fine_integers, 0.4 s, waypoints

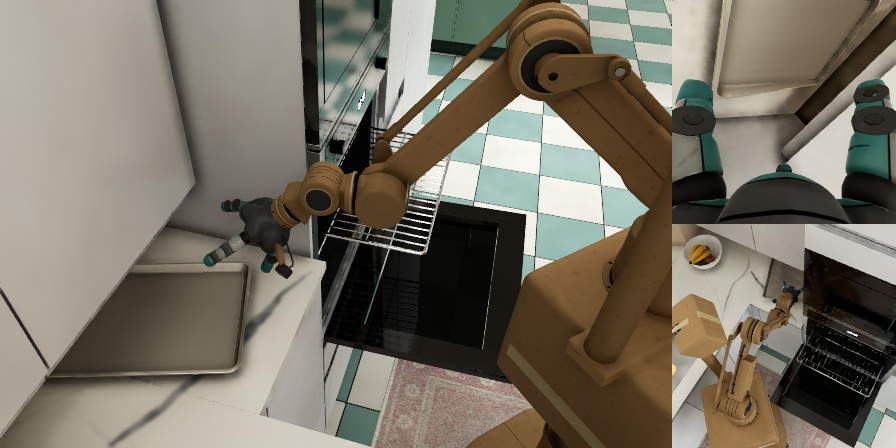R 480 598 134, 42 63 -66, 33 57 75, 133, tips 0 -80 120, 70 40 120, -70 40 120. Camera -274 791 874, 65 -35 -68, -47 -88 0
48029,59799,13372,7206,25512,11438,13280,0,-8042,11954,6958,4017,11960,-6955,4016,11962

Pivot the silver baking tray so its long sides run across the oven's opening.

52715,64283,11231,8299,24650,11977,13280,0,-8032,11960,6951,4013,11965,-6951,4013,11965
